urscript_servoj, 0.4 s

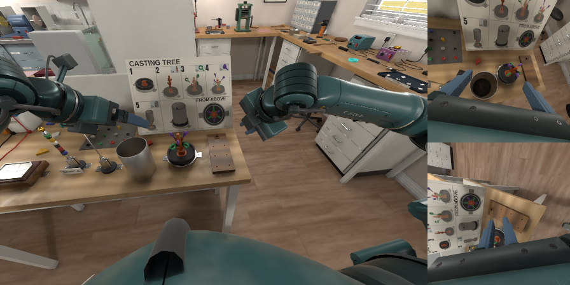R joints 81 57 -71 133 -118 89 141, 442 -188 174, 57 5 -82, -75 -36 -55, 19. L joints 58 44 -38 124 -115 89 38, 477 139 216, 54 -38 -75, -44 -89 13, 110. Torso joints 410. Base. Camera 109 -17 462, 70 -15 -70, -21 -98 0
servoj([1.4155, 0.9953, -1.2411, 2.3289, -2.0652, 1.5507, 2.4569]) # right
rq_move(212) # right
servoj([1.0180, 0.7726, -0.6557, 2.1655, -2.0141, 1.5592, 0.6575]) # left
rq_move(0) # left
set_torso([0.410])
set_base([0.000, 0.000, 0.0000])

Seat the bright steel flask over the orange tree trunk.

servoj([1.4162, 0.9955, -1.2403, 2.3288, -2.0637, 1.5507, 2.4564]) # right
servoj([1.1702, 0.8188, -0.9622, 2.1631, -2.0905, 1.5626, 0.8953]) # left
